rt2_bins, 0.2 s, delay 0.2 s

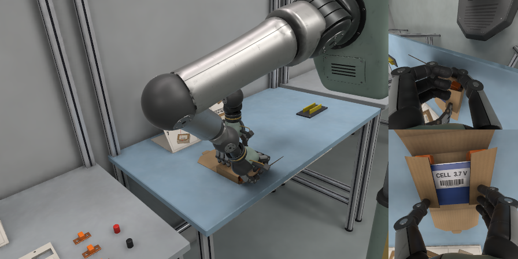R 429 124 53, 0 1 -100, -1 100 1, 95, tips 0 -57 145, 23 55 147, 0 55 146, -23 56 147. L 270 187 61, 1 -57 -82, -1 82 -57, 0, tips 0 1 146, 23 -11 108, 0 -12 109, -23 -11 108. Base. Camera -286 848 649, 72 -55 -42, -64 -77 -9

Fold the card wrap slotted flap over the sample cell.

0 128 128 128 128 128 128 65 128 128 127 128 128 128 128 128 128 128 127 127 151 129 135 128 128 128 255 128 128 128 128 128 128 128 128 128 128 128 128 128 128 128
